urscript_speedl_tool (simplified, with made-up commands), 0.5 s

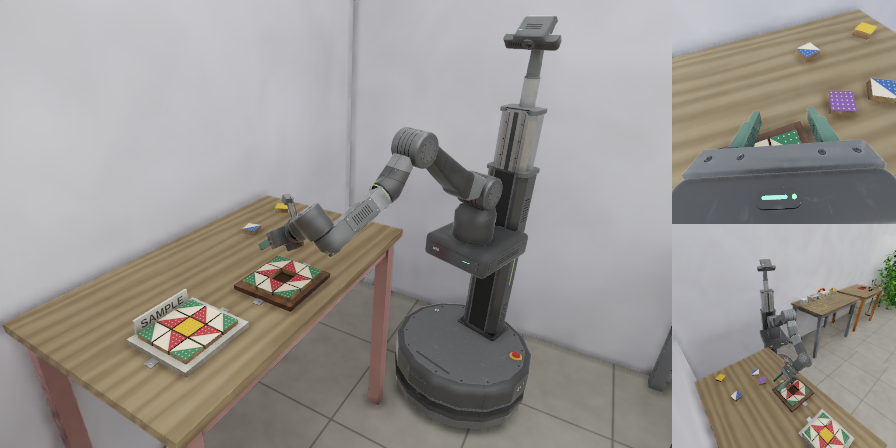R -179 583 1099, -56 58 59, 73 0 69, 67. Base. Camera 666, 0 43 90, 100 -1 0

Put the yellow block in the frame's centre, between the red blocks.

speedl(in_tool([0.112, 0.155, 0.159, -0.40, 0.01, 0.28]), a=5)
rq_move(100)
set_base([0.000, 0.000, 0.000])
